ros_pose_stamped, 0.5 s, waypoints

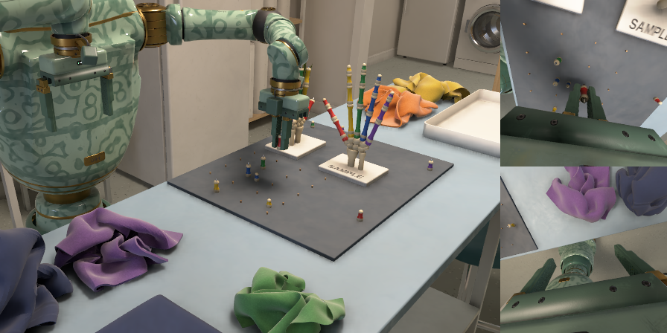R 381 -156 1040, 0 0 -100, 0 -100 0, 110. L 531 263 904, 2 -8 -100, 100 2 2, 14. Base. Camera 1238 -661 1391, -59 68 -43, 75 66 2
right_pose: {position: {x: 0.3808, y: -0.1560, z: 1.0399}, orientation: {x: -1.000, y: 0.000, z: 0.001, w: 0.000}}
right_gripper: {position: 0.1100}
left_pose: {position: {x: 0.5314, y: 0.2633, z: 0.9038}, orientation: {x: 0.701, y: 0.712, z: -0.020, w: 0.036}}
left_gripper: {position: 0.0141}
base: {forward: 0.0000, left: 0.0000, turn_left: 0.000}

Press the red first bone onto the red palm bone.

right_pose: {position: {x: 0.3808, y: -0.1563, z: 1.0399}, orientation: {x: -1.000, y: 0.000, z: 0.000, w: 0.000}}
left_pose: {position: {x: 0.4992, y: 0.3793, z: 1.0582}, orientation: {x: 0.693, y: 0.705, z: -0.099, w: 0.111}}
left_gripper: {position: 0.0005}
base: {forward: 0.0000, left: -0.0002, turn_left: 0.000}
